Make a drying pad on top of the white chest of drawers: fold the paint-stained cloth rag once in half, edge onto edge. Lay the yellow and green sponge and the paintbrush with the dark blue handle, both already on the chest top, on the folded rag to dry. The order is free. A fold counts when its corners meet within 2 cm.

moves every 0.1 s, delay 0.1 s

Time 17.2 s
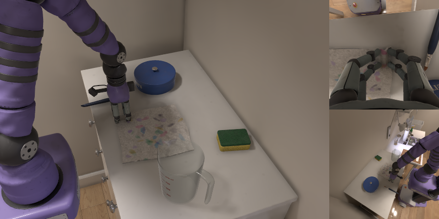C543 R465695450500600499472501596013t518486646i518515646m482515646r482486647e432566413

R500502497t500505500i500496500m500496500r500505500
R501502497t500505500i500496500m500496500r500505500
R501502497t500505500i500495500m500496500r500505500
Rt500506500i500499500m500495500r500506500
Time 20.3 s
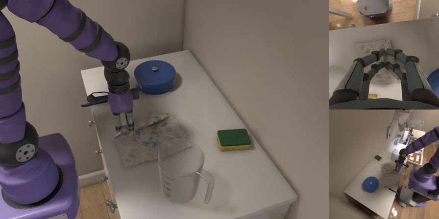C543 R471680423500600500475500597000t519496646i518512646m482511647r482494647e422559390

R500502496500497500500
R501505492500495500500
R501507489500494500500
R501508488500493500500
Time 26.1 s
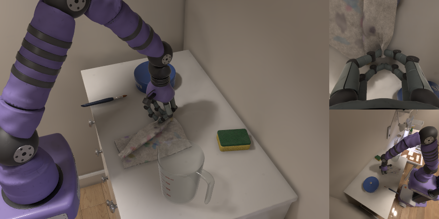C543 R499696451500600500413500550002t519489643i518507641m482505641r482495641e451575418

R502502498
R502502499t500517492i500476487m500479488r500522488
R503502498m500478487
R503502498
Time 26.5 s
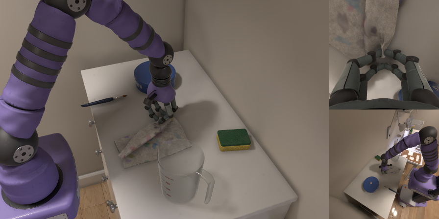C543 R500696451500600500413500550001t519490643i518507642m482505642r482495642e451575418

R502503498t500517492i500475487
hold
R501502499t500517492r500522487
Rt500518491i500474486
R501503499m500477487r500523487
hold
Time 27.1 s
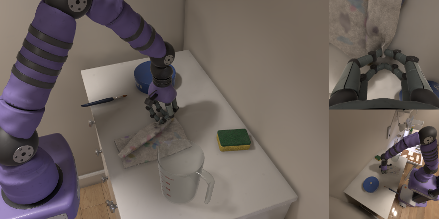C543 R501696450500600499413500550001t519490644i518508643m482505643r482495642e451575417

R501502499
hold
Rm500476486r500523486
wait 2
R501496498500501500500
R502489497501503500500
R504481495501504500500t500519490i500473485
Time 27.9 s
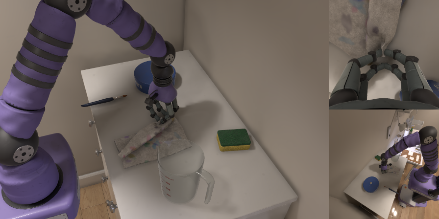C543 R501695450500600499414500551001t519490644i518507643m482505643r482495642e451575417

R507477492500505500500
R512475487500507500500t500520490
R517477481500508500500r500524486
R522484476500508500500
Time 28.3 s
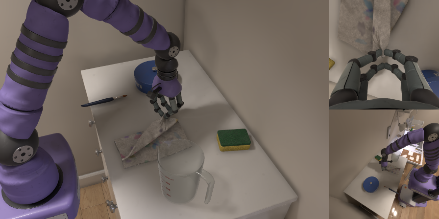C543 R505685445500600500419500558001t518490644i518507643m482505643r482495642e449572412

R524494472500509500500
R524504473500509500500i500473484m500475485
R521511476500508500500t500521489
R517516482500507500500
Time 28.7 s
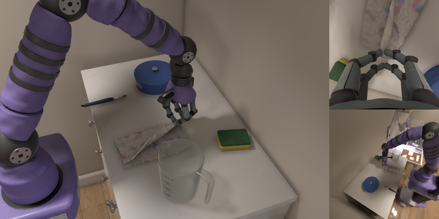C543 R516684434500600500427500569001t518490645i518507643m482505643r482495643e452572408

R512517487500507500500
R507516491500506500500r500525485
R504513495500505500500
R502507497
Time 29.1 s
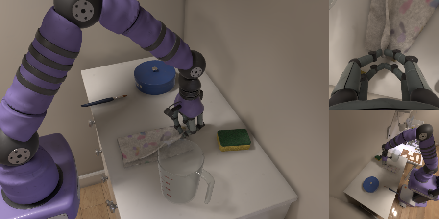C543 R520691429500600500434499575001t518490645i518507644m482505643r482495643e459576408

hold
hold
hold
R501497499
R502495496e497499502
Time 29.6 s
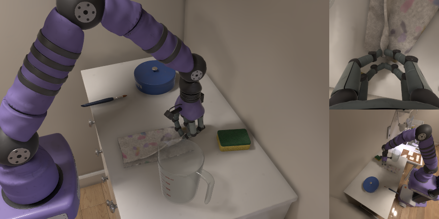C543 R521692428500600500435499576001t518490645i518507644m482505643r482495643e460576409

R502498494e499500502
R502502495e502501500
Re502501499
R500501499
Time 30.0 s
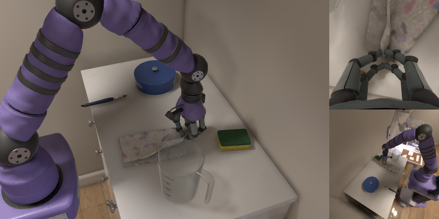C543 R522692426500600500435499576001t518490645i518507644m482505643r482495643e460576409

hold
hold
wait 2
R500499500t501514493i500479489m500482490r500518490
R500497500t501491501i500506501m500508502r500491502
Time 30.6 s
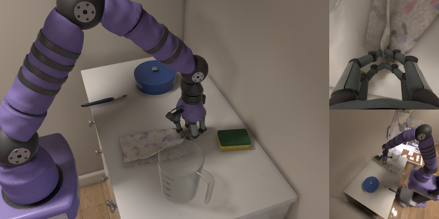C543 R522692426500600500435499576001t518490645i518507644m482505643r482495643e460577409

R500496500t501466503i500536504m500536505r500464505
R500494500t500460502i500544503m500544504r500456504
R501491500t500466500i500542501m500540502r500460502
R502487500t500484499i500522499
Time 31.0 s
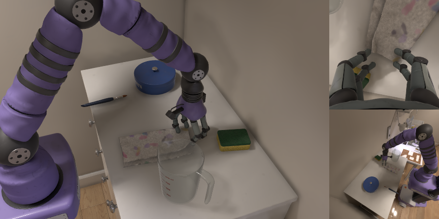C543 R522690426500600500435499576066t518457648i518539648m482538648r482463648e459576408

R504480499t500495499i500508499
R507475499500502500500m500503499
R515474498500507500500
R523477497500512500500
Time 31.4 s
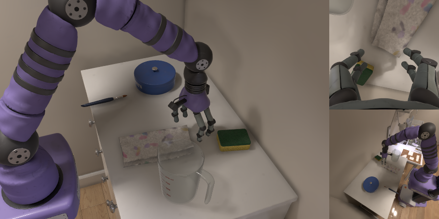C543 R524681426500600500437499578088t518448647i518552647m482552647r482448647e457574407

R526486497500515500500
R526494497500516500500
R526498497500516500500
R527500496500516500500
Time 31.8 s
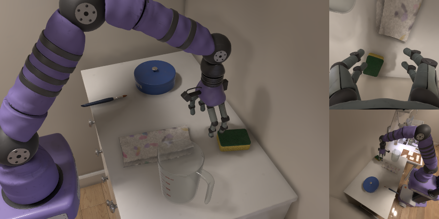C543 R536675425500600500457500590088t518448646i518552647m482552647r482448647e461577407

R528501496500516500500
R528502497500516499500
R527504497500514499500
R526505496500511500500
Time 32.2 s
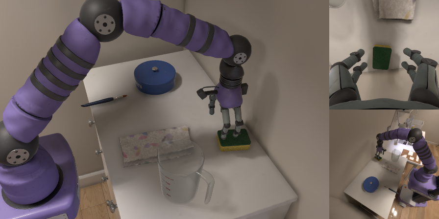C543 R548676423500600500480500598088t518448646i518552647m482552647r482448647e470585409

R523507497500508500500
R518507498
R509504499
R502502499500500500500
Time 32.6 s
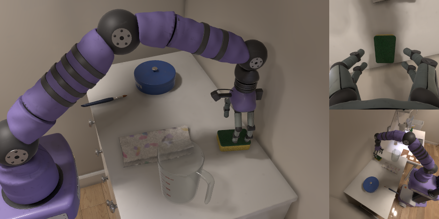C543 R557679422500600500489500599088t518448646i518552647m482552647r482448647e478593410

hold
hold
R500505501
R500512501500501500500
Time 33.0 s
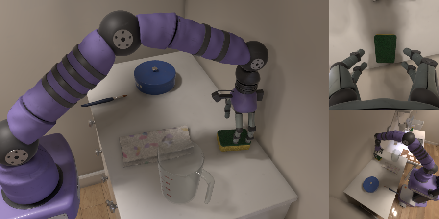C543 R558679422500600500490500599088t518448646i518552647m482552647r482448647e479594410

R500519501e503507506
R500522501
R500522501
R500519499
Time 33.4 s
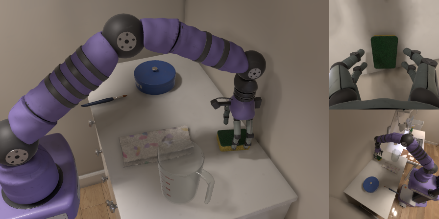C543 R558688423500600500490500600088t518448646i518552647m482552647r482448647e480597412

R500515499
R500510500
R500505500
hold
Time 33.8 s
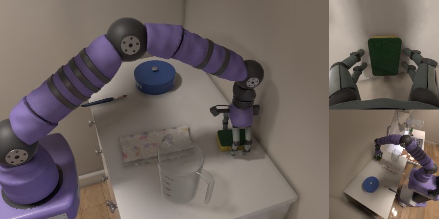C543 R558694422500600500490500600088t518448646i518552647m482552647r482448647e482599412

hold
Rt500511500i500491500m500491500r500509500
Rt500521500i500486500m500486500r500514500
Ri500486500m500486500r500514500
Ri500487500m500487500r500513500
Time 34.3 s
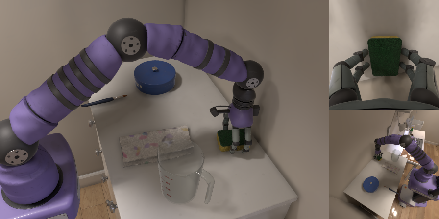C543 R558694422500600500490500600065t518462647i518543647m482543647r482457647e482599412

Ri500490500m500490500r500510500
Ri500491500
hold
hold
hold
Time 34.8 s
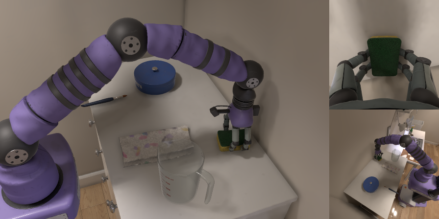C543 R558694422500600500490500600054t518466647i518536647m482535647r482465647e482599412

R499494500
R498487500
R497479500
R495473500
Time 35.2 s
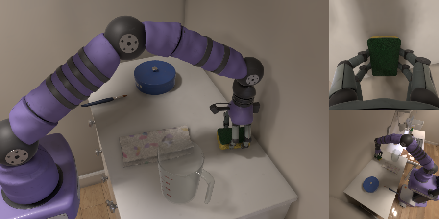C543 R557690422500600500490500600054t518466647i518535647m482535647r482465647e481598412

R487469500500499500500
R477468500500498500500
R466478501500496500500
R458490501500495500500
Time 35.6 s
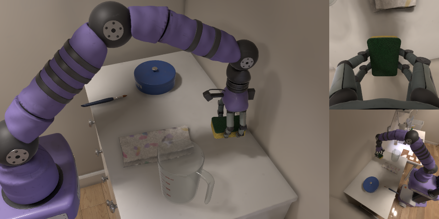C543 R550677422500600500488500599054t518466647i518535647m482535647r482465647e474589410

R455496501500494500500e466473499
R455498502500494500500
R455501502500495501500
R455503501499495501500
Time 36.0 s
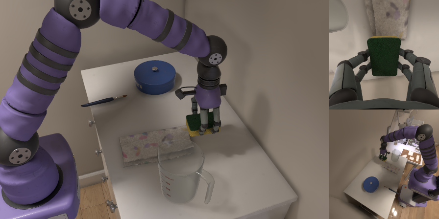C543 R530676423501600501479499598054t518466647i518535647m482535647r482465647e459576409

R460505501499495500500
R466507501500497500500
R475509501
R482509501500499501500
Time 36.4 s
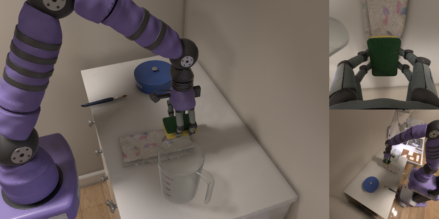C543 R513679423501600500474500597054t518466647i518535647m482535647r482465647e448569406

R491505500
hold
hold
R500500500
hold
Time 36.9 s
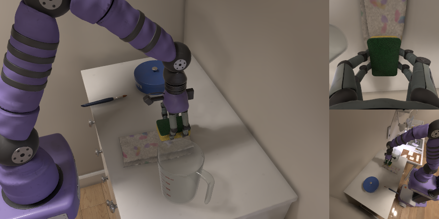C543 R510681423500600500473500596054t518466647i518535647m482535647r482465647e446568405

R501504497
R502510494
R502515492
R502517491
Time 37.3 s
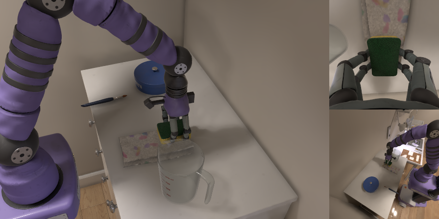C543 R511684421500600500473500596054t518466647i518535647m482535647r482465647e447569405

R502515492
R502513493
R501510496
R501506497
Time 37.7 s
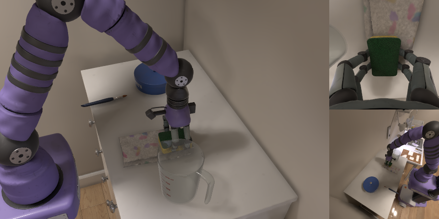C543 R512690418500600500473500596054t518466647i518535647m482535647r482465647e451571406

hold
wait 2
Rt500494499i500505499m500505499r500495499
Rt500487499i500512499m500512499r500487499
Rt500485499i500514499m500514499r500485499
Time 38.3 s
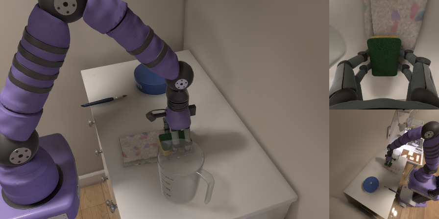C543 R512691418500600500473500596056t518465647i518536647m482536647r482465647e452571406

Rt500490500i500510499
Rt500498500i500503500m500503500r500497500
Rt500502500i500498500m500499500r500502500
R500499500
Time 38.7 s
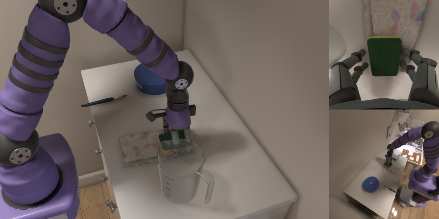C543 R512691418500600500473500596081t518451646i518548646m482548646r482451646e452571406

R500496500
R499491501
R498486501
R496480503
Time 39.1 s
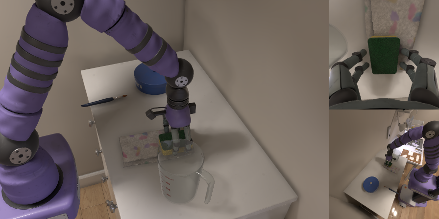C543 R511689418500600500473500596077t518453646i518546646m482547646r482454646e451571405

R493473506
R484473513
R473479521500499500500
R465487528500498500500
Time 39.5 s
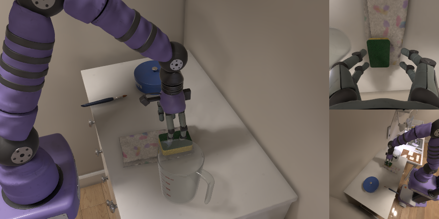C543 R506678422500600500473500596077t518453646i518546646m482547646r482454646e444566403

R461494532500497500500
R459498533
R458500533500498501500
R458500533500498501500e482496504
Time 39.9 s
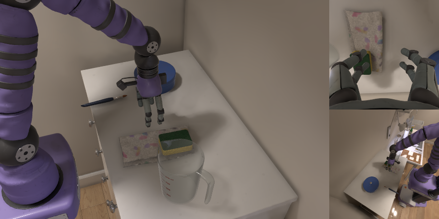C543 R489675436500600500470500595077t518453646i518546646m482547646r482454646e433563401

R460500533500498500500
R459500533500497500500
R459500532
R459500533500498501500
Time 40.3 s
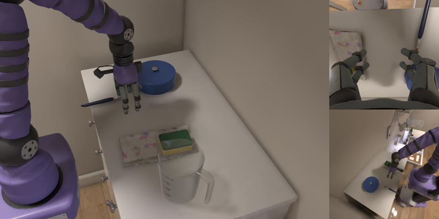C543 R470676450500600500466500594077t518453646i518546646m482547646r482454646e426562403

R459501533500498500500
R463505530501498500500
R468508526
R475511521500499501500
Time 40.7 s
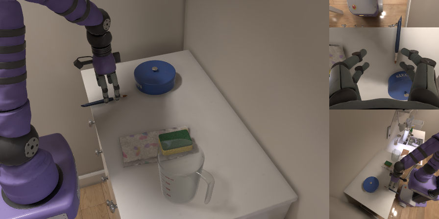C543 R453677464501600500464500593077t518453646i518546646m482547646r482454646e422562406

R481513515
R489511508
R496504503
R499500500
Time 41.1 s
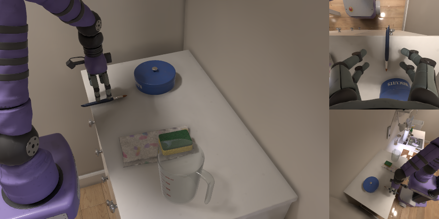C543 R446682470500600500463500593077t518453646i518546646m482547646r482454646e421564412

hold
R500500500
R500504501t500505500i500494500m500494500r500506500
R500510503500501500500t500511500i500488500m500488500r500512500
R499518504500502500500t500511500i500488500m500488500r500512500
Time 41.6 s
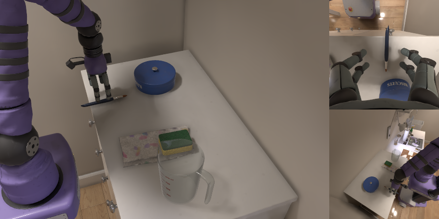C543 R446683470500600500463500593075t518454646i518545646m482546646r482454646e421564413

R499524504500502500500t500512500i500488500m500488500r500512500
R499524503t500501500i500498500m500498500r500502500
R500521501501501500500t500507499i500489498m500489498r500511498
R500515500t500501500i500498500m500498500r500502500
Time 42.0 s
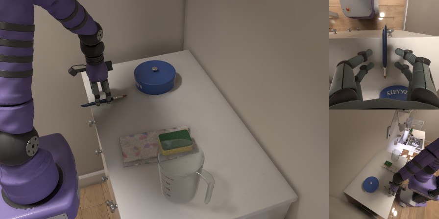C543 R445692472500600500466500594050t518467646i518533646m482533646r482467647e423568420

R500509500t500504500i500496500m500496500r500504500
R500505500t500501501i500500501m500501501r500500501
Rt500510498i500486497m500486497r500514497
Rt500519495i500473491m500473491r500528491
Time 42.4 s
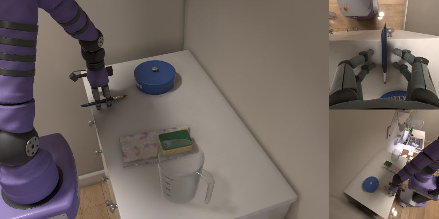C543 R445696472500600501466499594043t518469646i518529646m482529646r482471646e424569423

Rt500524491i500466486m500466486r500535486
R500501500500500500500t500495502i500510503m500509503r500490503
Rt500491505i500512507m500508505r500492505
Rt500497503i500505504m500501503r500499502
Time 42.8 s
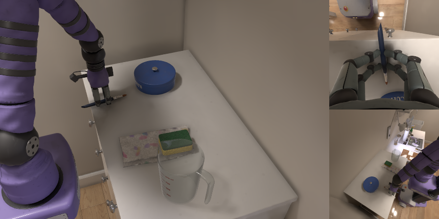C543 R445697472500600500466500594008t518485642i518509640m482512641r482487642e425569424

Rt500507499i500488497m500488497r500512497
Rt500511497i500482494m500482494r500518494
Rt500511497i500484494m500485494
Rt500508498m500486495r500514495
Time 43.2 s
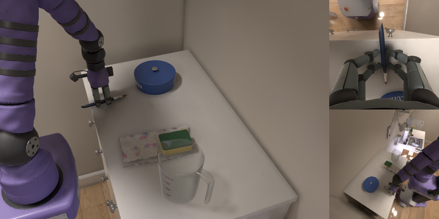C543 R445697472500600500466500594009t518485644i518510643m482513644r482487644e425569423

Ri500490496
hold
hold
R500495500r500514494
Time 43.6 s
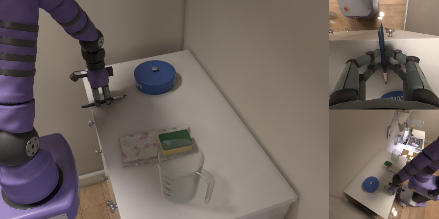C543 R445696472500600500466500594007t518486644i518509643m482512644r482487644e424569423

R501489499e494496493
R502479498
R502471497
R507464492
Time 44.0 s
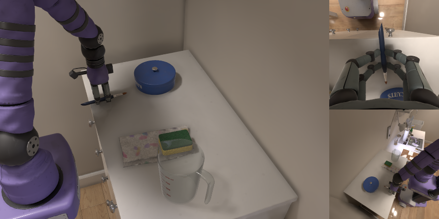C543 R446692471500600500466500594007t518486645i518509643m482512644r482487644e423567420

R513463486
R522473475
R530486465499501500500
R535495460
